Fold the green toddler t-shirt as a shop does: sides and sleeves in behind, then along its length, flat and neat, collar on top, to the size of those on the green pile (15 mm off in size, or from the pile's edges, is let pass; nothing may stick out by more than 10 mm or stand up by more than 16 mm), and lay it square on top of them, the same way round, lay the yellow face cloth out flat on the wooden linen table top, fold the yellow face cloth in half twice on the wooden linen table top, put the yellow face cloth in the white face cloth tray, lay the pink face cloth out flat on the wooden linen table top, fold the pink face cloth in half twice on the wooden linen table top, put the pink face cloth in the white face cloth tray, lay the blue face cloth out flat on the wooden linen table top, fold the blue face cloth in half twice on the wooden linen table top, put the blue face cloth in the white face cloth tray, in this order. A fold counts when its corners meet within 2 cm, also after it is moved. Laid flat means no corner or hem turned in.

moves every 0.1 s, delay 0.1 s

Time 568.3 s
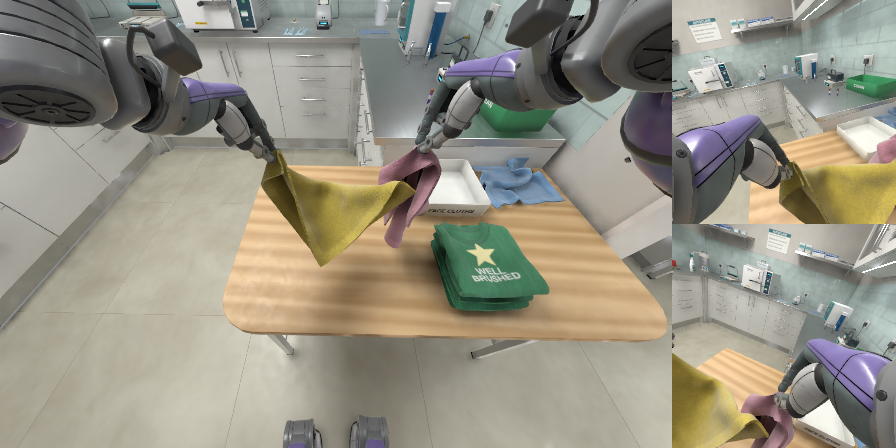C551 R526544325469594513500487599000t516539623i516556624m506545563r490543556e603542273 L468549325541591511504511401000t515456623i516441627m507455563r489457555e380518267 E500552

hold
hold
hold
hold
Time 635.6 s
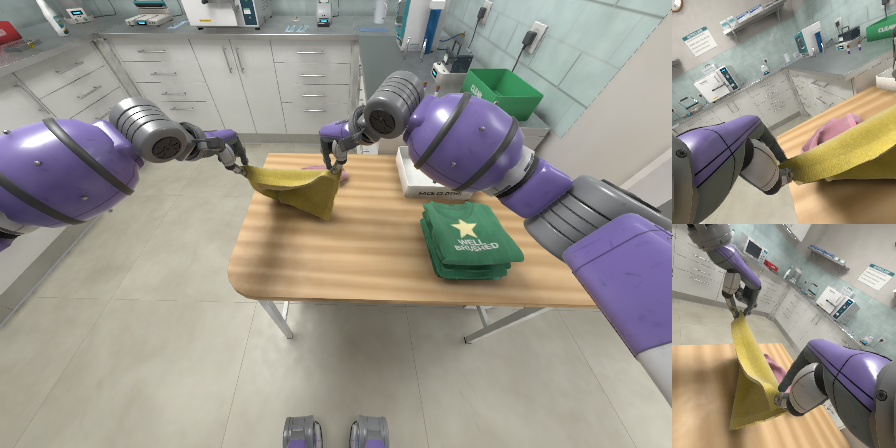C551 R493582357491599509440487579000t515539623i516556625m507545563r490543555e573554293 L438586360516598515498516401000t516460622i516443624m507455563r490457556e384548269 E500552

R511522472499498499500e520509485 L511520471
R510522473499498498500e518507485 L510519472501499501500
R510522473e517508484 L510519473i502512496
R510521473499498499500 L510519474
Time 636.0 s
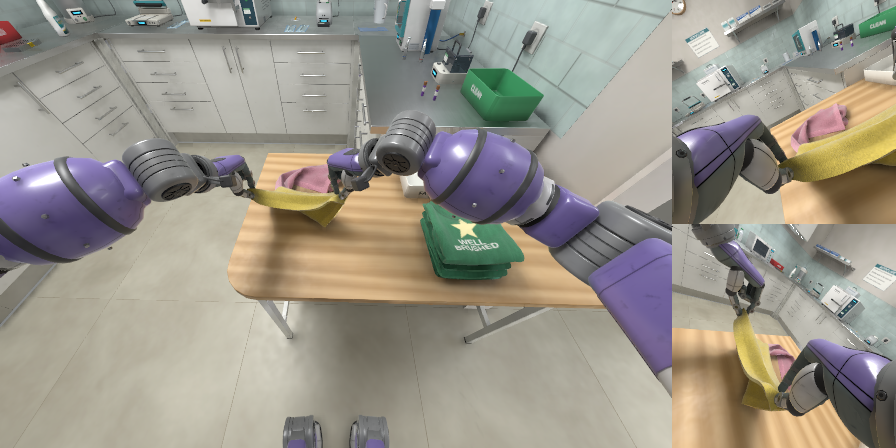C551 R497591345492599509438488577000t515539623i516556625m507545563r490543555e581558286 L443594348514598517499517402000t516459622i516442624m507455563r490457556e381551263 E500552

R510522472499498499500 L510520473499500500500t501490496
R510521472499498499500 L510519473498500501500t501489496i502513495
R510520473499498499500 L509517474
R510520473 L509517474
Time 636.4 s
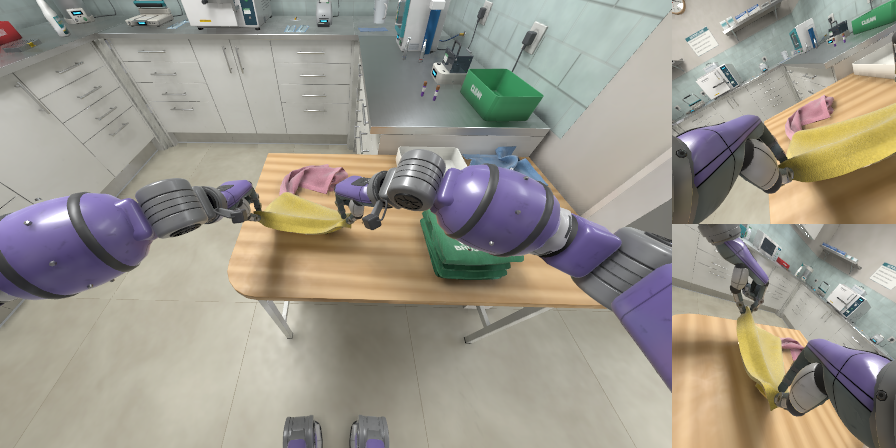C551 R501600334493599508436490576000t515539623i516556625m507545563r490543555e588562279 L447602338513598516499517401000t516460622i517443624m507455563r490457556e380554259 E500552

R509519475499499499500 L508517476499500500500
R507518478499498499500 L507517479i501513495e500505495
R507518481 L507516481499500501500
R505517484499499500500 L505515485499500501500
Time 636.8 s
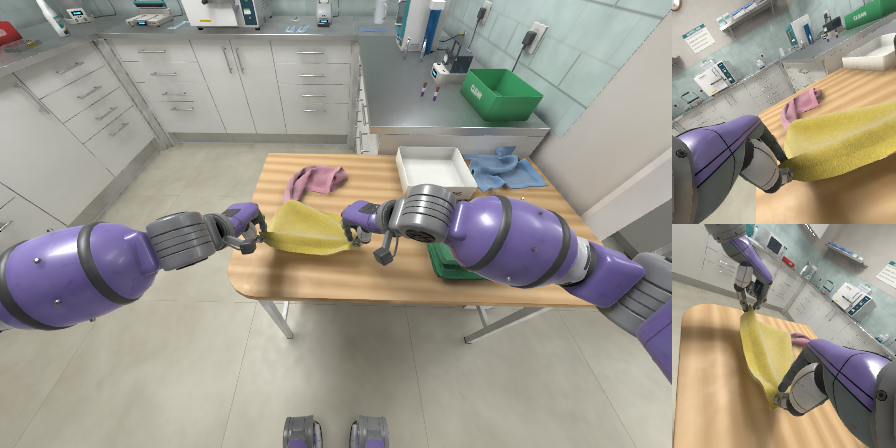C551 R505608323495600507434491574000t515539624i516556625m507545563r490543555e593565272 L450609328513598515499515401000t516460622i517443624m507455563r490457556e380557255 E500552

R504516487498499499500 L505514487498499501500
R503515490 L503514490497499501500
R503514493499499499500 L503513493497500501500
R502513494499499499500 L502512495497500501500
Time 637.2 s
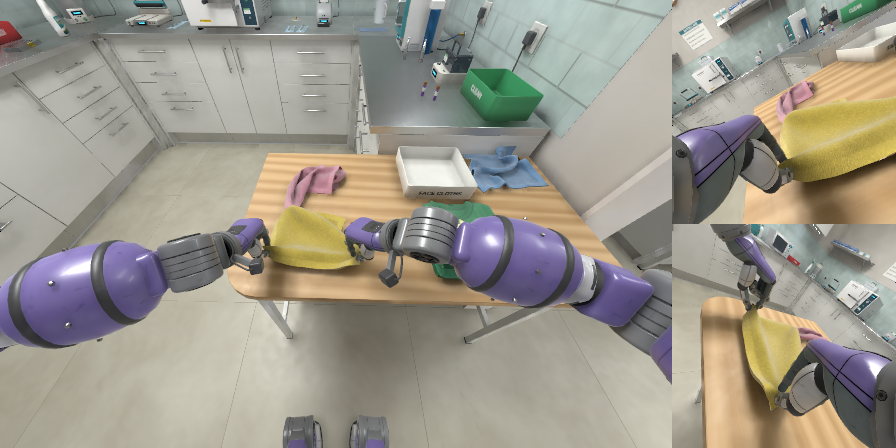C551 R507614317495600505433493574000t515539624i516556625m507545563r490543555e595567268 L452614322511599513500513401000t516460622i516443624m507455563r490457556e381560254 E500552

R502512495499499499500 L502511496496500501500
R501511496499499499500 L501510496
R501509498499499499500 L501508498498500500500
R500506499 L501505498
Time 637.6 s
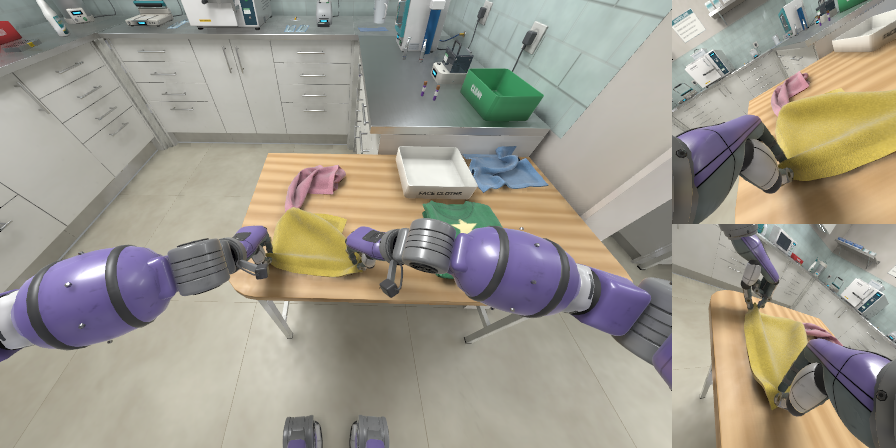C551 R508619315497600504431495573000t515539624i516556625m507545563r490543555e595568266 L453619320510599508499508400000t516460623i516443624m507455563r490457556e382562255 E500552

L500502500499500500500
hold
hold
hold
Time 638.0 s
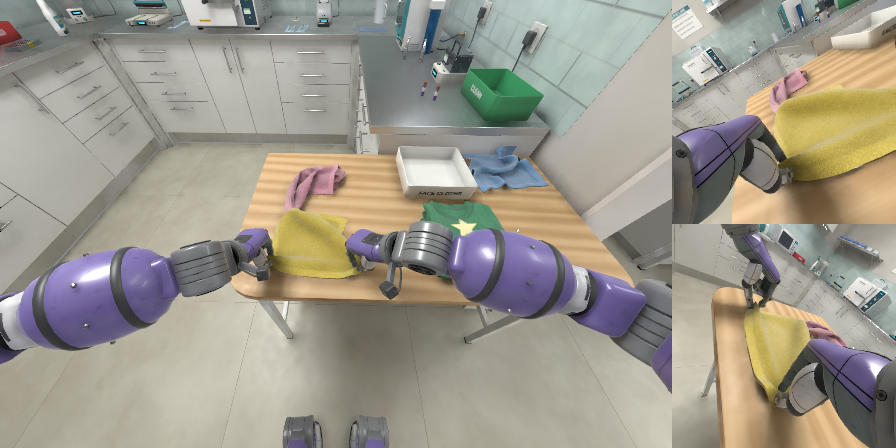C551 R508621315497600503431496572000t515539624i516556625m507545563r490543555e595569266 L453620319510599507499507400000t516460623i516443624m507455563r490457556e382562255 E500552

hold
L500499500
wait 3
Rt501513495i502486494m500500501r500500501
R501499499t500506498i501493497m500501503r500498505
Rt500498500i500501500m500499508r500497507
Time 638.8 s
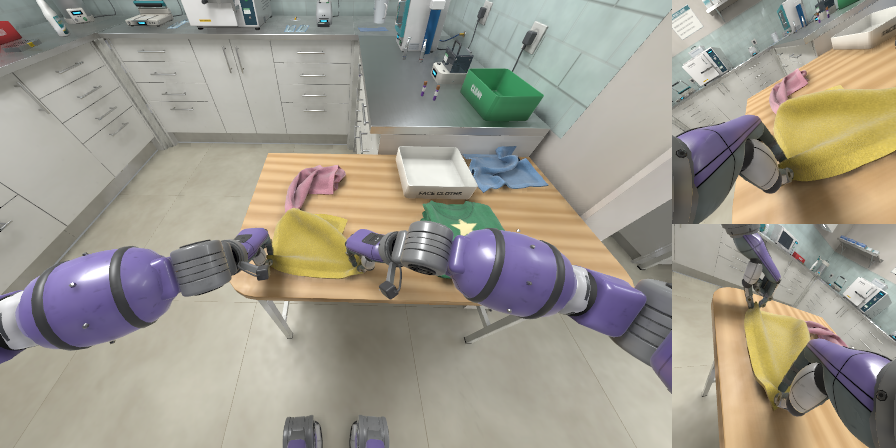C551 R508621315497600503431496572000t515539624i516556625m507545563r490543556e595569266 L453620319510599507499507400000t516460623i516443624m507455563r490457556e382562255 E500552

Rt500495501i500503501m499499509r500499505
Rt500491501i499506501r500499506
Rm500499504
Rt500496500m500500502
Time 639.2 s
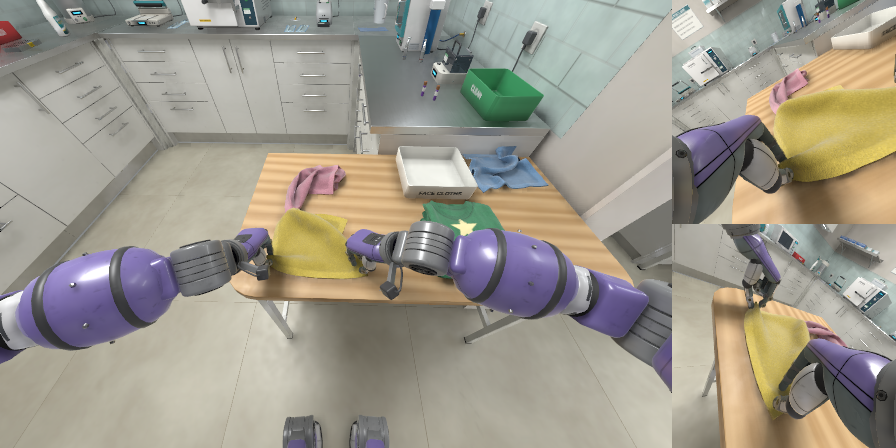C551 R508620315497600503431496572005t515533624i516561626m506544572r490540564e595568266 L453620319510599507499507400000t516460623i516443624m507455563r490457556e382562255 E500552

Rt500499500i500501500
Rt500498500i500502500
R501499499
Re501496502
hold
Rt500497500i500503500
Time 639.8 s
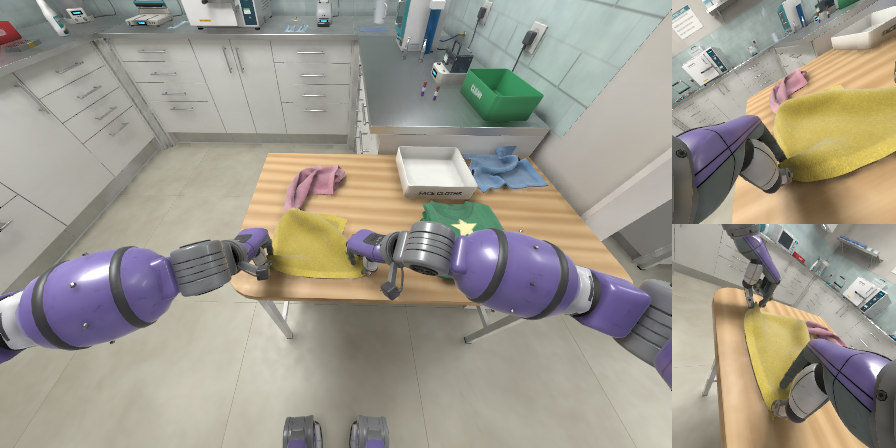C551 R508620315497600503431496572010t515529624i515564626m506544574r490540566e596568266 L453620319510599507499507400000t516460623i516443624m507455563r490457556e382562255 E500552

hold
Rt500498500
hold
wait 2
R500495499i499501500
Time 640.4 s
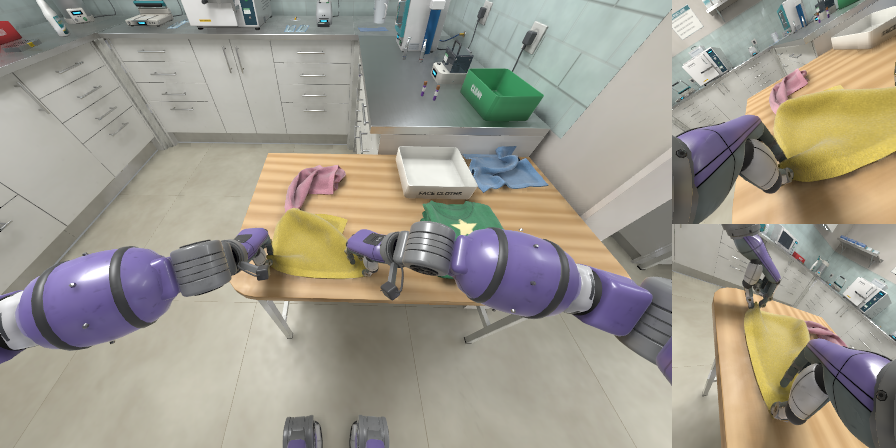C551 R508620315497600503431496572014t515526624i516567626m506544574r490540566e596567266 L453620319510599507499507400000t516460623i516443624m507455563r490457556e382562255 E500552

R501488499
R502482499t500499500i500502500
R501481499
R500481507498504500500t500502500i500499500
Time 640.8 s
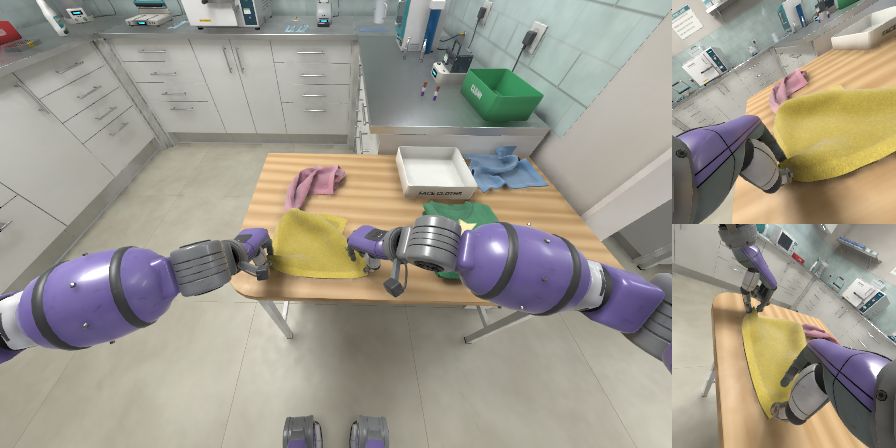C551 R508615314497600503431496572015t515526624i515568626m506544574r490540566e596566267 L453620319510599507499507400000t516460623i516443624m507455563r490457556e382562255 E500552

R499483522496512501500t500502500
R498484534494518501500t500501500
R498485539493520501500t501506499i501493498r500500499
R498485539492520501500t500502500i500496500r500501500
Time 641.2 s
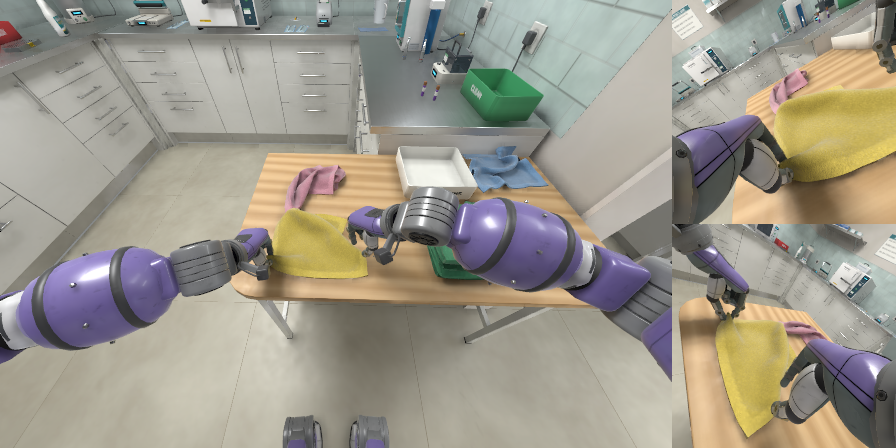C551 R508608323496600498445500583013t515527624i515566626m506544574r490540566e593565272 L453620319510599507499507400000t516460623i516443624m507455563r490457556e382562255 E500552

R498485539493520501500i500498500e478494524
R497488535494519501500t500505499i500495499m500500499r500500499
R496496529495517501500t500504500i500497500m500500501r500500501
R495503524495515501500m500500501
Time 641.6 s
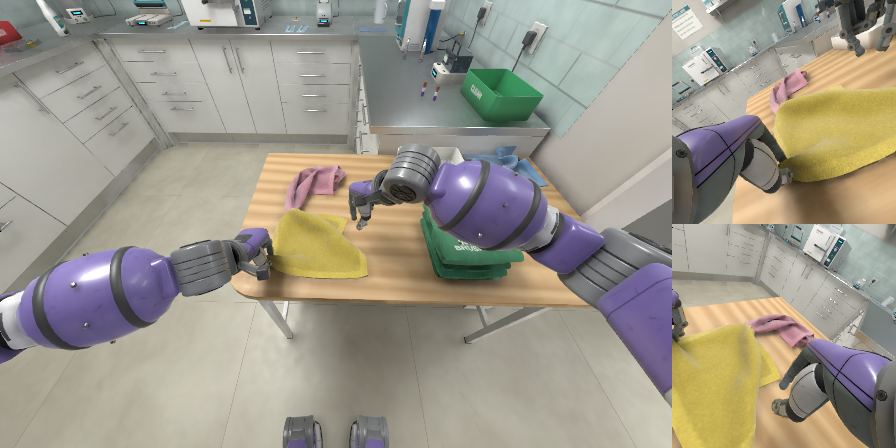C551 R507603339492599488472509596003t515533624i516560625m506544574r490540565e582563283 L453620319510599507499507400000t516460623i516443624m507455563r490457556e382562255 E500552

R495504522495515501500t500502499i500497499m500499500r500500501
R494504523495515500500t499500500i500498500m500499500
R494504524496515500500t500502500i500497500m500500499
R495504518497511500500t500507498i501493498m500500498r500500498
